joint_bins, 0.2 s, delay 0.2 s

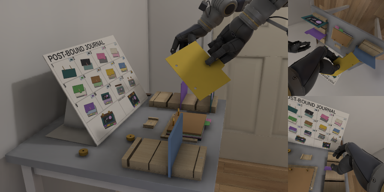R joints 42 87 -94 85 59 -53 77, 630 -162 190, 9 33 -94, 96 -30 -1, 25, tips 15 27 124, 24 67 125, 6 67 125, -10 40 66, -22 39 60. L joints 17 105 -103 105 59 -78 -16, 510 73 241, 68 60 -42, -19 70 69, 0, tips 15 -40 124, 24 -53 125, 7 -52 125, -10 -43 56, -22 -42 50. Torso joints 599. Base. Camera 445 814 414, 30 -89 -34, -95 -31 -3

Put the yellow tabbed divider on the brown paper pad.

128 129 129 128 129 127 128 67 128 128 128 128 128 128 128 128 128 128 128 128 128 128 128 113 127 112 125 122 133 105 0 128 128 128 128 128 128 128 128 128 128 128 128 128 128 128 126 128 128 128
